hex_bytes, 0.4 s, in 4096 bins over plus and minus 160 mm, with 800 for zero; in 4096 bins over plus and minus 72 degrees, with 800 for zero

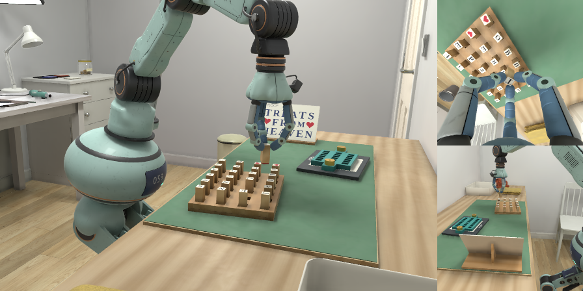R 106 209 864, 0 100 0, 22 0 -98, 17, tips 0 -17 146, 14 8 146, -15 8 146. Base. Camera 345, 1 24 97, 100 -3 0

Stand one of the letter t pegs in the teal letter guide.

C2056C7F28027FE451E668007FB804800800800800800800800800800
